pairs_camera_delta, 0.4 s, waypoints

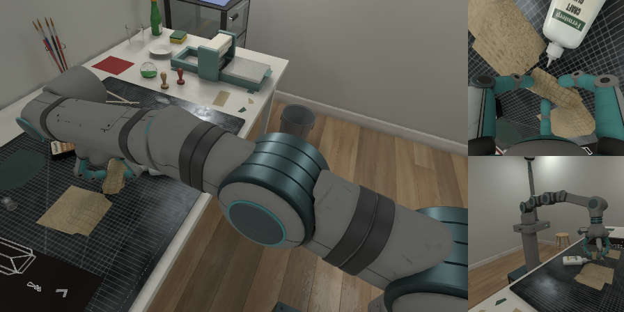R -323 37 743, -10 56 82, 7 83 -55, 53, tips 0 -36 166, 32 18 166, -32 18 166. Camera 1373, 8 -69 -72

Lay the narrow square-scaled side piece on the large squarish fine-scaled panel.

position x=+0 y=-6 z=-8 rotation rx=+0.0 ry=+0.0 rz=+0.0 grip=-4 thumb thumb_x=+0 thumb_y=+0 thumb_z=-1 index index_x=-3 index_y=-1 index_z=-2 middle middle_x=+3 middle_y=-1 middle_z=-1
